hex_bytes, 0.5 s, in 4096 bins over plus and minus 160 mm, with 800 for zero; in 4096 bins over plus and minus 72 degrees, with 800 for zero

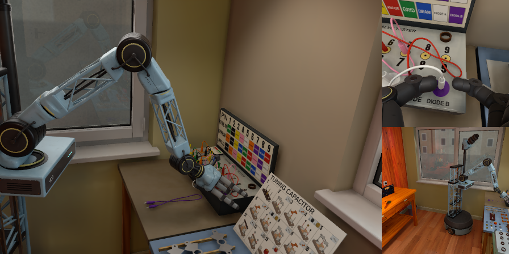R 214 758 1288, 72 58 37, 46 -1 -89, 23, tips 0 -25 158, 30 117 163, 0 21 161, -30 119 162. Base. Camera 1631, 3 35 94, 100 -8 0

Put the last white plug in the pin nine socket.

7E081B7E86F654A8FBDA68008008008008137F38008097F48008117F5800800800
